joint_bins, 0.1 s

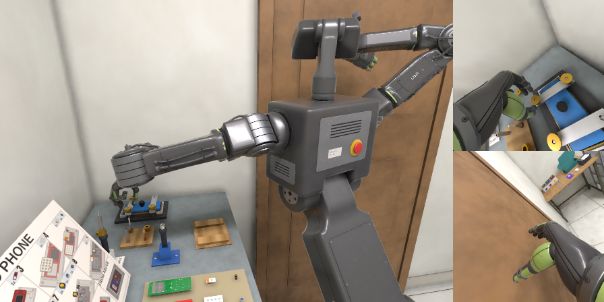R joints 34 144 30 141 -81 115 15, 216 -382 586, 82 -55 -14, -57 -80 -20, 96, tips 15 -12 123, 21 106 124, 4 106 125, -13 107 122, -28 104 102. L joints 52 75 -66 99 41 -81 96, 448 521 81, -1 1 -100, -39 -92 -1, 32, tips 15 -23 124, 24 -70 126, 6 -70 125, -10 -40 66, -22 -40 59. Torso joints 434. Base. Camera -529 609 578, 84 -45 -32, -48 -88 -2

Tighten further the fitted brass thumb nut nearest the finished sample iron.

128 128 128 128 128 128 128 255 128 128 128 128 128 128 128 128 128 128 128 128 128 128 128 128 128 128 128 128 128 128 86 128 128 128 128 128 128 128 128 128 128 128 128 128 128 128 128 128 128 128
